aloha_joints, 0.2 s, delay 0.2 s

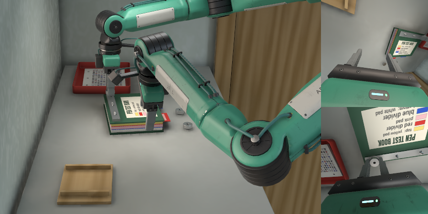R joints 70 31 -77 63 74 -84 -162, 736 -265 68, 1 1 -100, -22 97 0, 26. L joints 51 23 -54 96 62 -88 70, 605 29 122, 9 -37 -93, 22 -90 38, 75. Torso joints 709. Base. Camera 539 1274 668, 2 -92 -39, -100 -4 3
[0.886, 0.397, -0.940, 1.677, 1.083, -1.528, 1.224, 0.68, 1.223, 0.538, -1.346, 1.096, 1.287, -1.459, -2.829, 0.24, 0.709, 0.000, 0.000, 0.000]

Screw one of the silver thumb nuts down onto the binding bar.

[0.887, 0.397, -0.940, 1.677, 1.084, -1.529, 1.224, 0.68, 1.220, 0.539, -1.347, 1.098, 1.284, -1.456, -2.514, 0.21, 0.708, 0.000, 0.000, 0.000]
